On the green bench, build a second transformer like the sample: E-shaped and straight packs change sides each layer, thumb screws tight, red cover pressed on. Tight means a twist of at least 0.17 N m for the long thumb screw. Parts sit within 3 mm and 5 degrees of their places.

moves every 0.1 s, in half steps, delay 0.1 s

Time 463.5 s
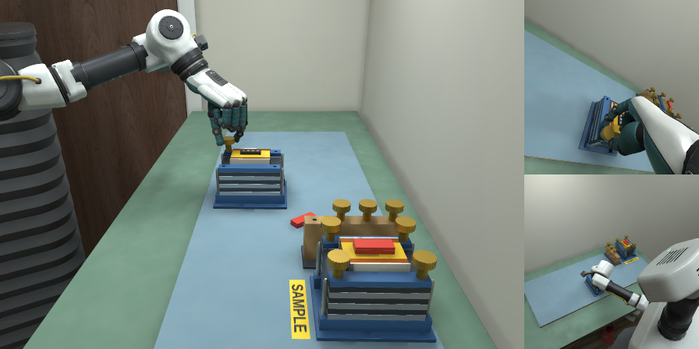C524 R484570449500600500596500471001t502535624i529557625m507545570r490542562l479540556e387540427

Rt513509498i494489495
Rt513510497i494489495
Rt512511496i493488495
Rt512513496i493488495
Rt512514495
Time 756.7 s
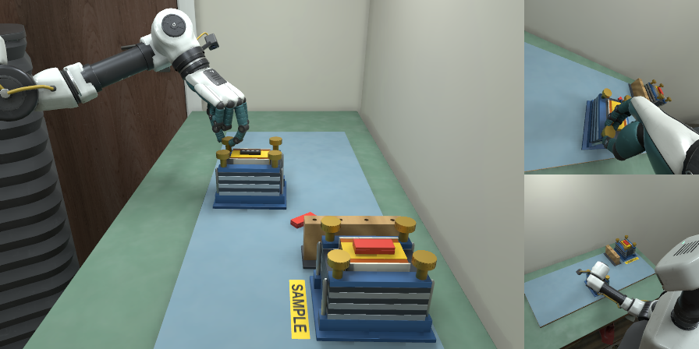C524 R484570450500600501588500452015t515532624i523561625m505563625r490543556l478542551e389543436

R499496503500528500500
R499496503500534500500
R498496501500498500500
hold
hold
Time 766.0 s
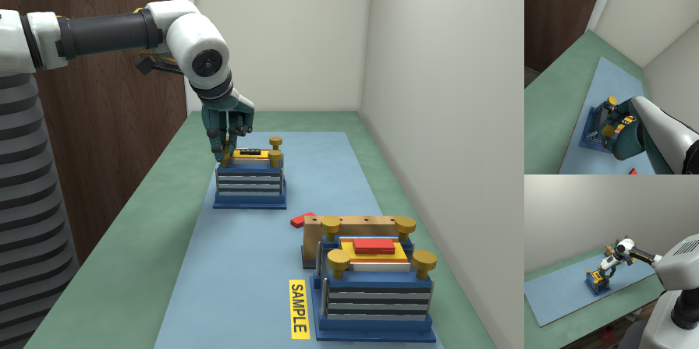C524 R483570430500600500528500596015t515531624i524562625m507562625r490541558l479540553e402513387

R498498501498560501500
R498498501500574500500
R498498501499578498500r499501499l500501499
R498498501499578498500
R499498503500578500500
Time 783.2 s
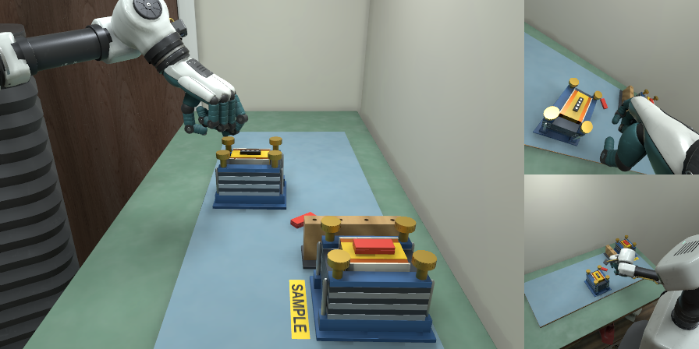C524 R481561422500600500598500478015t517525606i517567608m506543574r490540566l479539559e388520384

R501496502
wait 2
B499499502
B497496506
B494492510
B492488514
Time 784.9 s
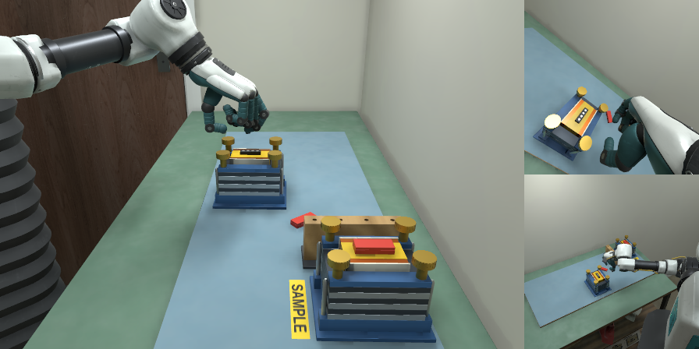C524 R490561425500600500600500500016t517525606i517569608m506544575r490540566l479539559e408520368

B476463546
B477463545
B477463546
B477464546
B477465544
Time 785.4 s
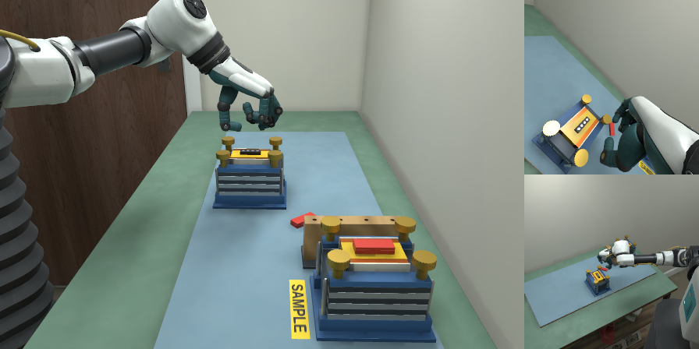C524 R497561428500600500598500517016t517525606i517569608m506544575r490540566l479539559e425520358

B478465543
B479467541
B480469539
B481472536
B483474533
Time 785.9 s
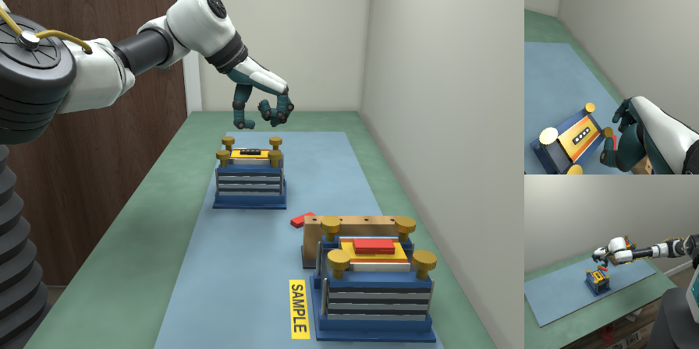C524 R502561433500600500594500533016t517525606i517569608m506544575r490540566l479539559e443520352

B485476530
B486479527
B488482523
B490485518
B493489514
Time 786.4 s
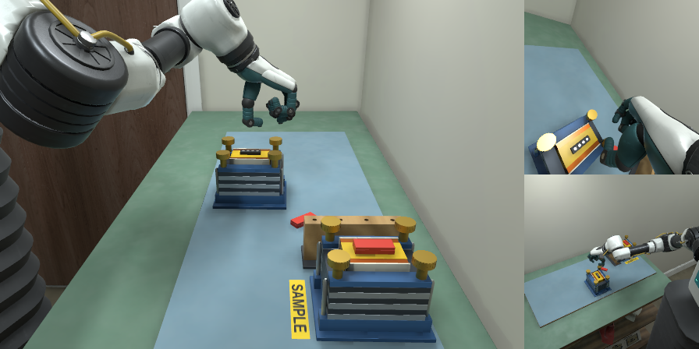C524 R505561436500600500590500543016t517525606i517569608m506544575r490540566l479539559e455520350

B495493510
B497496505
hold
hold
hold
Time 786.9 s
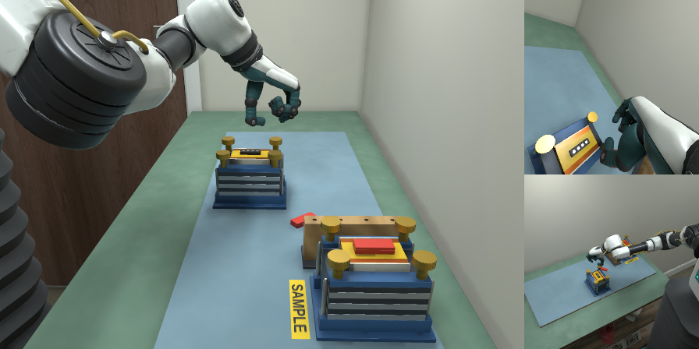C524 R506561437500600500589500546016t517525606i517569608m506544575r490540566l479539559e458520349

hold
hold
R512502510500486500500
R528508519500470500500
R546514528500454500500
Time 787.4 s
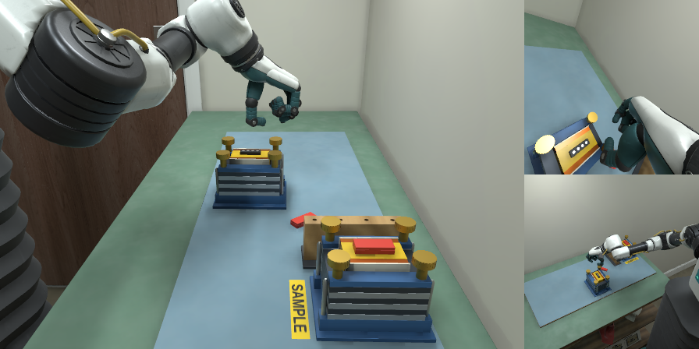C524 R507561438500600500588500548016t517525606i517569608m506544575r490540566l479539559e459520349

R557518528500444500500
R563518522500438500500
R564516507502436499500
R550516480502434499500
R534516452502434499500
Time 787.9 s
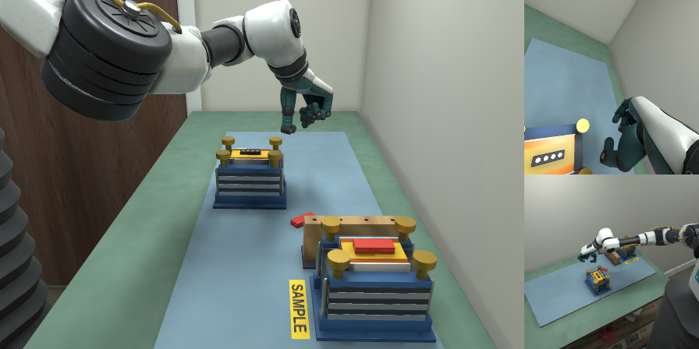C524 R520566443499600499557502582016t517525606i517569608m506544575r490540566l479539559e465514354

R513516436502434499500
R499516432502434499500
R489516436502434499500
R484514438500434500500
R481514441500434500500
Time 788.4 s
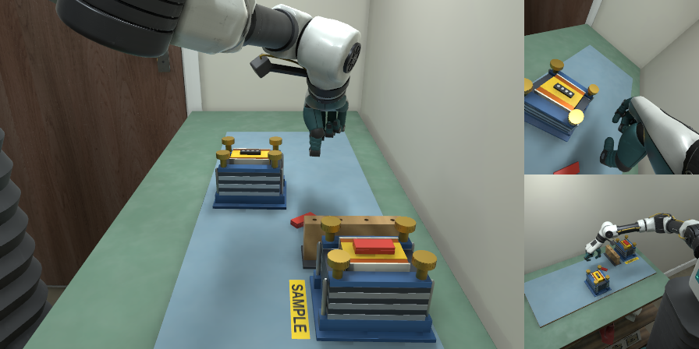C524 R524571429500600500505500600016t517525606i517569608m506544575r490540566l479539559e473499349

R479514442501434502500
R478514446501436502500
R479516452501440502500
R483526466498454501500
R488538479498468501500
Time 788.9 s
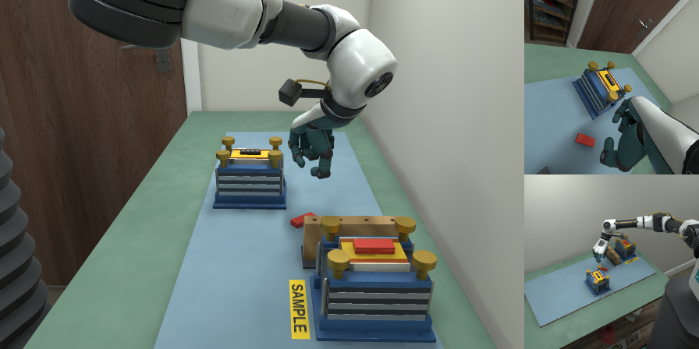C524 R521576415500600501453500588016t517525606i517569608m506544575r490540566l479539559e474499352

R493554492498484501500
R495566498
R496562499
R496548501
R496526501
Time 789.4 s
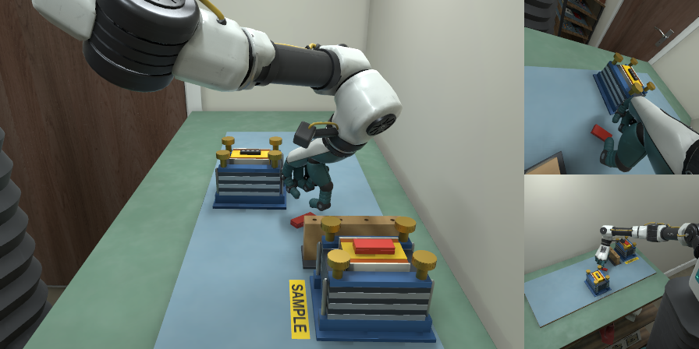C524 R520591413500600500441500580016t517525606i517569608m506544575r490540566l479539559e470512366

hold
hold
hold
R496494499500498500500
hold
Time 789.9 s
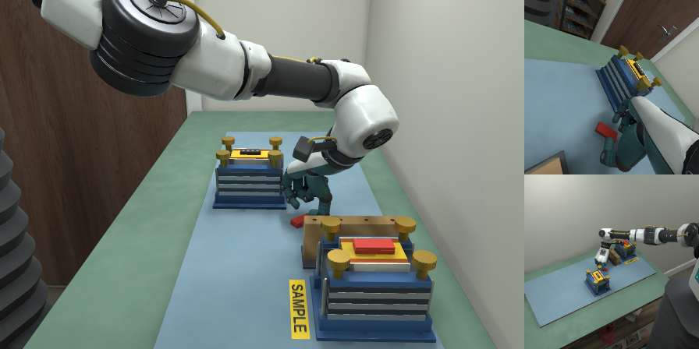C524 R520594413500600500440500580016t517525606i517569608m506544575r490540566l479539559e470513368

R496496499500500500500
hold
hold
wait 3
R494492500
R491492499
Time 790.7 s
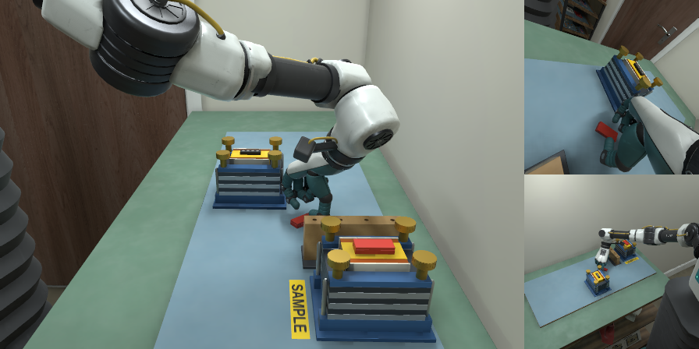C524 R520594413500600500440500580016t517525606i517569608m506544575r490540566l479539559e470513368

hold
hold
hold
R496504501500502500500
R497512503499504498500
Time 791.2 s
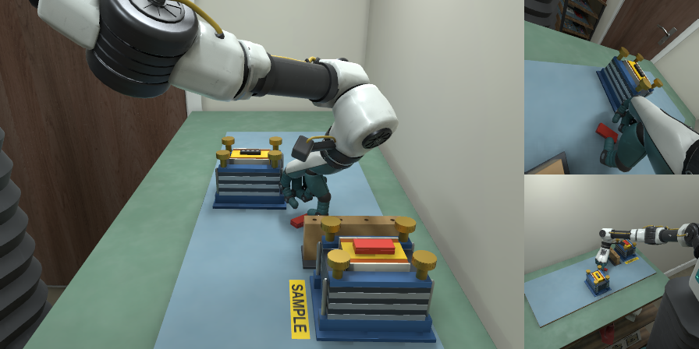C524 R519593412500600500440500580016t517525606i517569608m506544575r490540566l479539559e469513367

R497518503
R496516501
R496510499
hold
hold
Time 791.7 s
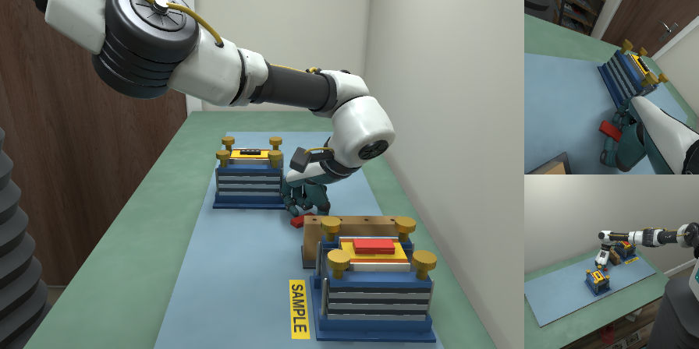C524 R519598413500600500442500581016t517525606i517569608m506544575r490540566l479539559e469514371

Rt500505500i500495500
hold
Rt501504500i501495500
Rt501502500i501495500
Ri501495500
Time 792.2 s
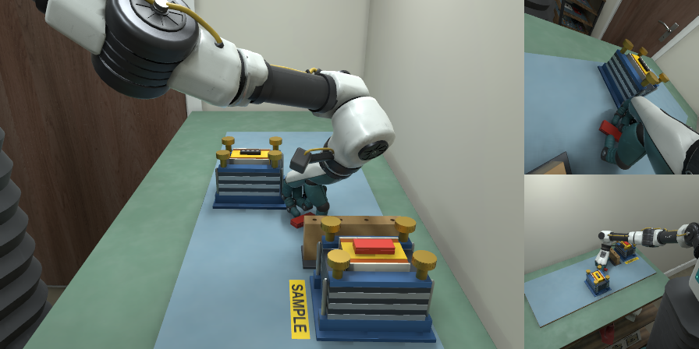C524 R519598413500600500442500581009t517529606i518564608m506544575r490540566l479539559e469514371

Rt500502500i500495500
Rt500499500i500499499
Rt500506497i501493496m500500498r500500499l500500499
Rt501513493i502487491m500500497r500500497l501500497
Rt502519490i504483489m500500497
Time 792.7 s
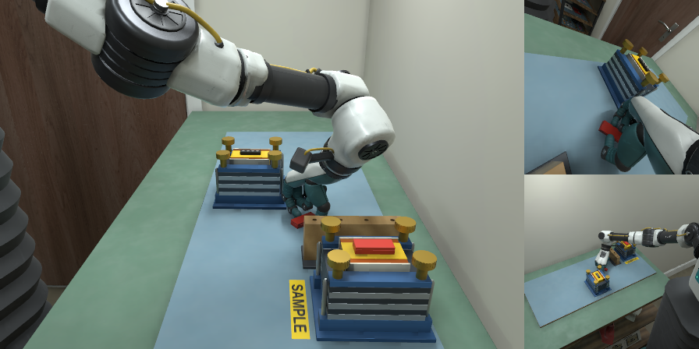C524 R519598413500600500442501581006t518531606i518561608m506544573r490540565l479539558e469514371

Rm500500497r500500497
Rt502519490i504481489m500500497r500500497l501500498
Ri504480488m500500497l500500498
Rm500500497r500500497l500500498
Rt502519489m500500497r500500497l500500498
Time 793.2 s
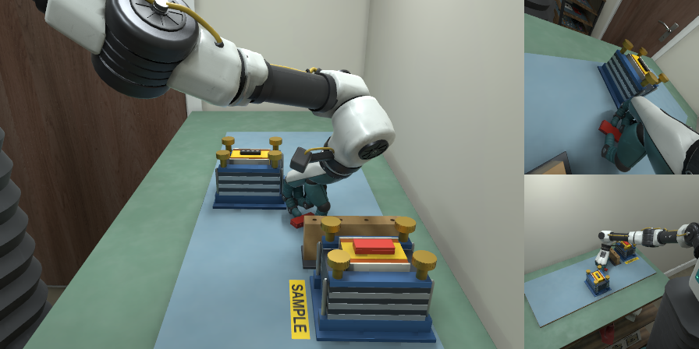C524 R519598413500600500441500581005t518531607i518561609m506544569r490540561l479539555e469514371

hold
Rm500500497r500501497l500501498
hold
hold
R496474499m500501498r500501499l500501499
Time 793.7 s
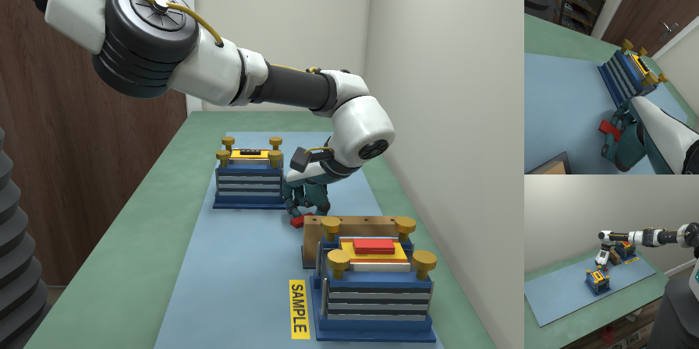C524 R519598413500600500442501581005t518532607i519561609m506544565r490541557l479540552e469514371

R496446499502502499500
R497414499
R496398499r499501499l500501499
R498388511500508500500
R499392528501516502500
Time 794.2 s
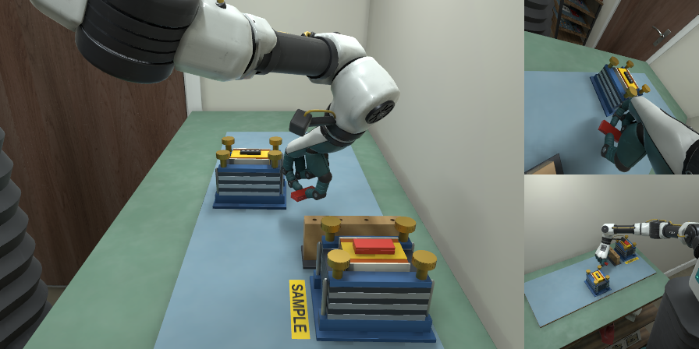C524 R519582413501600500442500582006t519532607i519560609m506545563r490542556l478542551e472507357

R504410558501526502500
R506434587501532502500
R502460610500536500500
R491480616500536500500
R464492607500536500500
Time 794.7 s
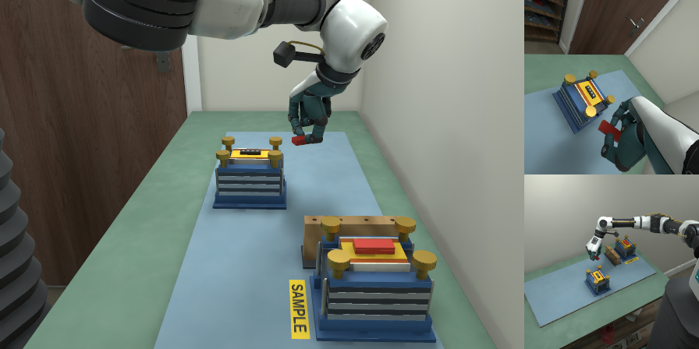C524 R521565431500600500464500593006t519532607i519560609m506545563r490542556l478542551e475500355

R437496585499536498500
R416496539501536497500
R403496501501536497500
R406506475502532499500
R418516468503526501500
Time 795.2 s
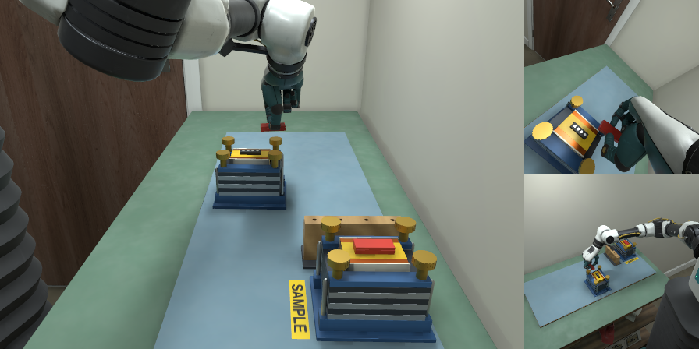C524 R504564444501600499493501600006t519532607i519560609m506545563r490542556l478542551e471505352

R449530476501516502500
R476538492
R492532503
hold
R498500501500500500500
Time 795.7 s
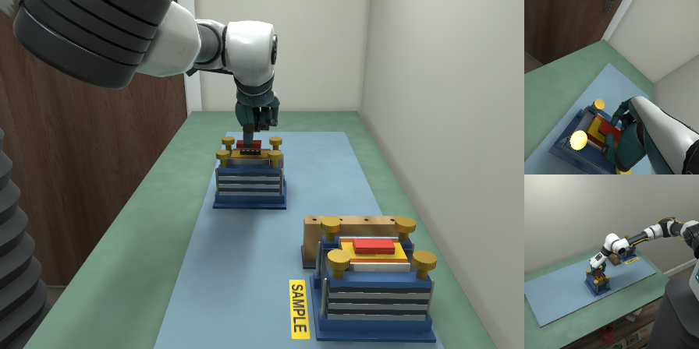C524 R495572440500600500503500600006t519531607i519560609m506545563r490542556l478542551e468505343

hold
hold
hold
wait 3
R501500502
hold
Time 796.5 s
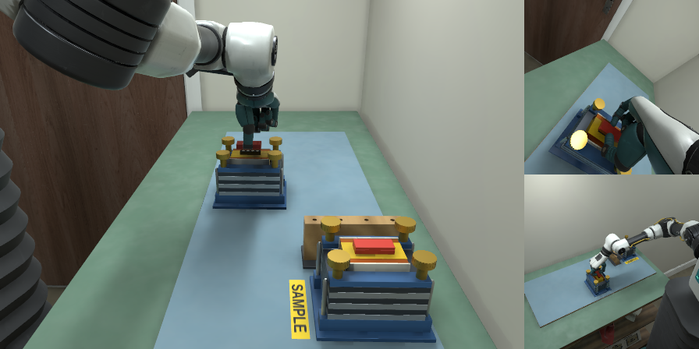C524 R495572440500600500503500600006t519531607i519560609m506545563r490542556l478542551e467505343

hold
hold
R499498503
R501500502496498499500
R502502499494496500500
R500504500
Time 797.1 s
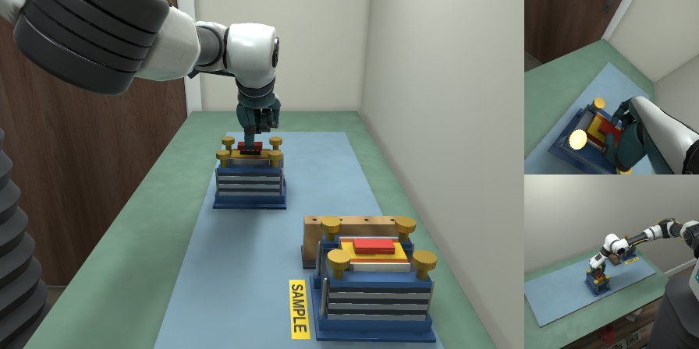C524 R496572440500600499503501600006t519531607i519560609m506545563r490542556l478542551e467507344

R498508501
R498508501
R498508501
R498508501
R499510503
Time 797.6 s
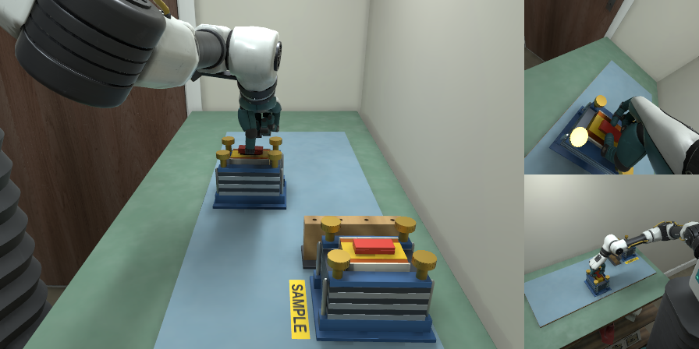C524 R496574440500600497501503600006t519531607i519560609m506545563r490542556l478542551e465510345

R498512501498500501500
R498516501
R500520500
R500520500
R499498504
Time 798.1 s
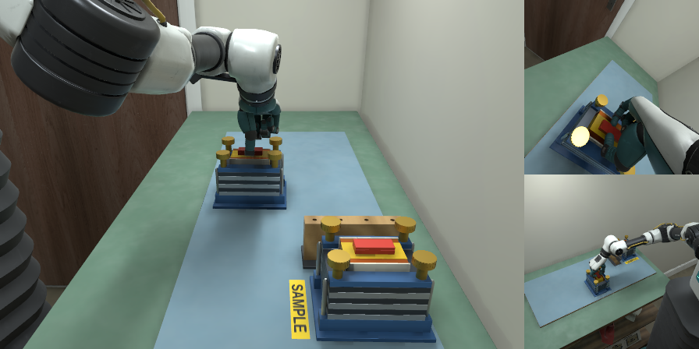C524 R496575440501600497501503600006t519531606i519561608m506545563r490542556l478542551e464512346

R499498503
R499500503500500500500
R499500503
hold
hold
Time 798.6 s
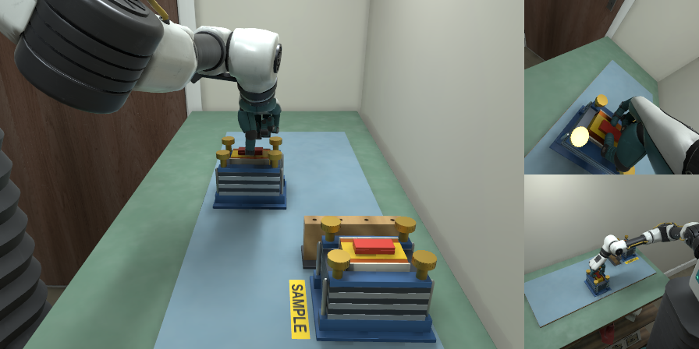C524 R496575440500600497501503600006t519532607i519560609m506545563r490542556l478542551e465511346

R499498503
hold
hold
hold
R498496501
R498494501
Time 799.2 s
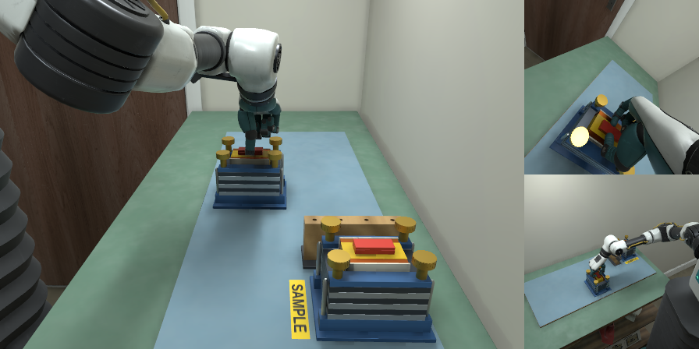C524 R496575440500600497501503600006t519532607i519560609m506545563r490542556l478542551e465511346

R499492503
R499490503
R499488503
R498498501
hold
hold
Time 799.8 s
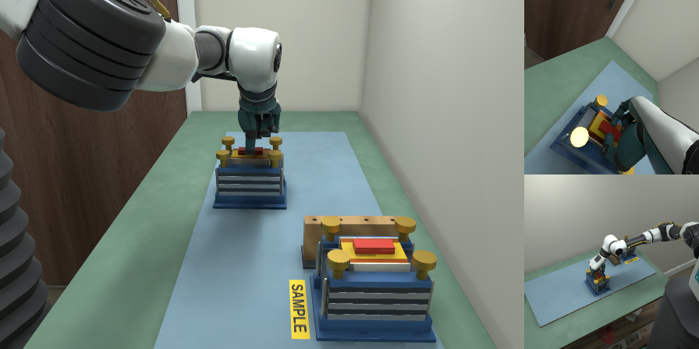C524 R496575440500600497501503600006t519531607i519560609m506545563r490542556l478542551e465510345

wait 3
Rt500510495i501489494
Rt500499500i500499500
Rt500498500i500502500
R500498500t500495500i500504500
Rt499490500i499512499m500499503r500499502l500499501
Ri499511498m500500506r500498506l501497503
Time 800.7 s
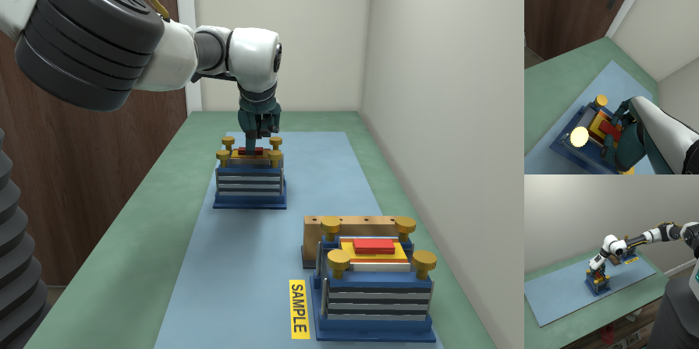C524 R496575440500600497501503600010t519528607i518563609m506545563r490542556l478542551e465511345

Rt499497499i499506498m500500506r500499505l500499504
Rt499501499i499500499m500500506l501499503
Rm500499505r500500502l501499505
Rm500499504r500500502
Rm500500503l500499504
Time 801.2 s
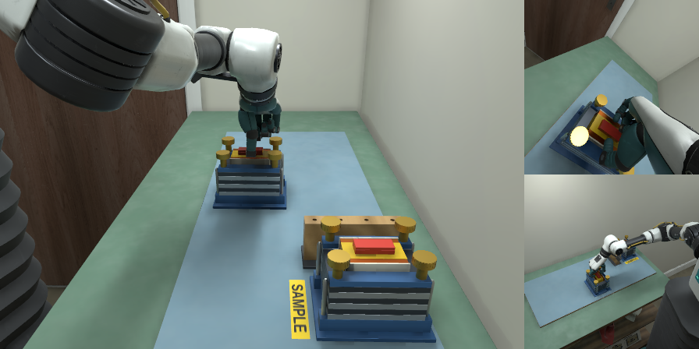C524 R496575440500600497501503600018t517523606i517570607m506543572r490540562l479539557e465510345

Rr500500502l500500502
Rr500500502
R498494501r500500502
R498484501496500499500r500500502
R499476503494500500500t499495500i499506500
R499480503494500500500t498487508i499513509
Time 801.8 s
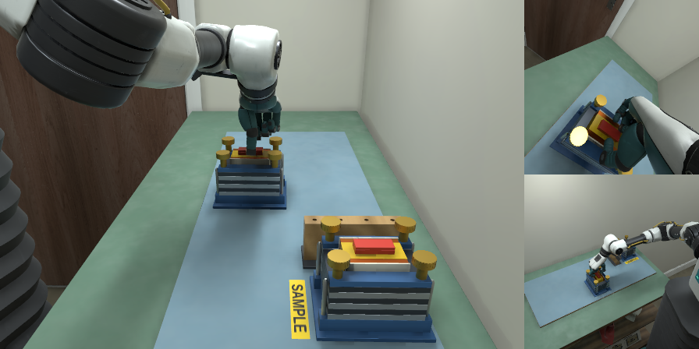C524 R496573440500600495501505600018t517523606i517570607m506544574r490540565l478539559e466510345

Rt498486511i499512510
R498496501
Rt498495504i499504503
hold
R498492501t500499501
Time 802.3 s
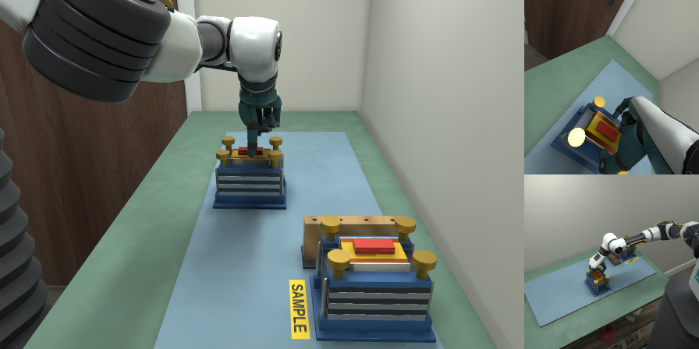C524 R496572440500600493501507600040t514509617i515584618m506544574r490540566l478539559e466509346

R497470503492500501500t501500500
R493444505485500501500
R475430507483500500500
R455428504483500500500
R442430504483500500500
